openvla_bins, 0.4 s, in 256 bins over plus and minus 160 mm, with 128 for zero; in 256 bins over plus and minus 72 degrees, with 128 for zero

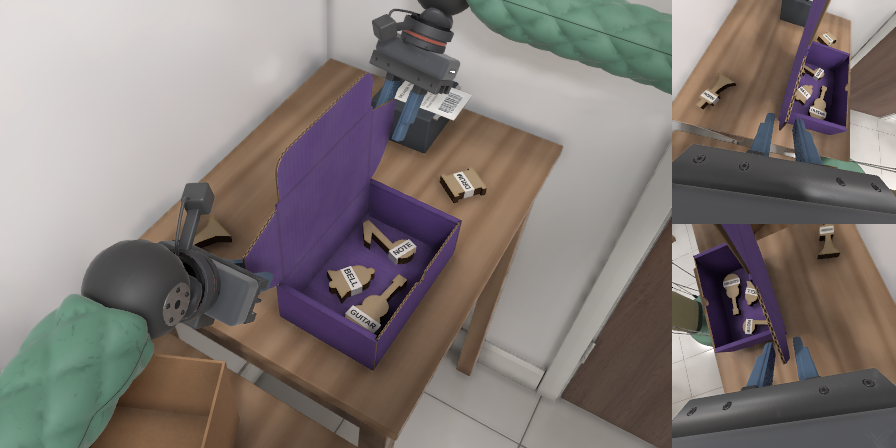R 77 -139 929, -33 86 40, -77 -49 41, 26. L -100 59 746, 33 1 94, 87 37 -31, 26. Base. Camera 764, 1 -65 -76

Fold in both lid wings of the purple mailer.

125 134 128 128 128 127 1 130 127 131 128 128 128 1 128 128 128
